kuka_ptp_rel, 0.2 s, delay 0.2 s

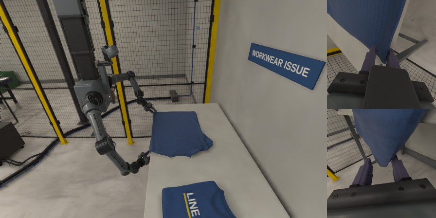R joints 38 56 -114 71 54 35 -108, 429 -286 696, 57 80 -17, 81 -58 0, 44. L joints 83 57 -120 122 -18 -53 28, 495 222 816, 70 -6 -71, -71 7 -70, 28. Torso joints 363. Base. Camera 502 -1300 1713, 5 87 -49, 100 -9 -5

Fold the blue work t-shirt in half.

R: PTP_REL {A1 -0.09, A2 -0.01, A3 -0.16, A4 0.36, A5 -0.01, A6 -0.23, A7 -0.29}
L: PTP_REL {A1 0.38, A2 -0.43, A3 0.41, A4 -0.55, A5 -1.06, A6 0.47, A7 0.86}
L: GRIP(26.6)
